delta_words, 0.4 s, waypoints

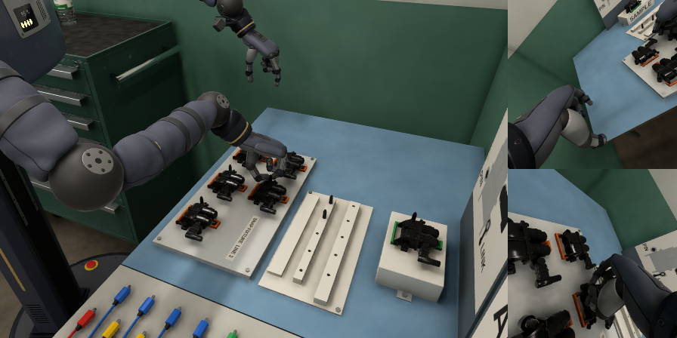R 33 531 686, 13 97 -22, 97 -8 24, 0, tips 17 36 106, 19 54 108, 7 46 62, -10 44 56, -22 42 51. L 21 430 1038, 1 100 0, -91 1 41, 45, tips 15 -6 124, 15 -87 125, 6 -44 74, -10 -40 66, -22 -39 60. Base. Camera 552, -1 59 81, 100 2 0

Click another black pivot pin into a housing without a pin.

R up 3 near 1 tipaway 0 open 10t500494500i499510499m500499506r500498504l500499503 L right 0 close 1t500500500i500500500m500500500r500500500l500500500
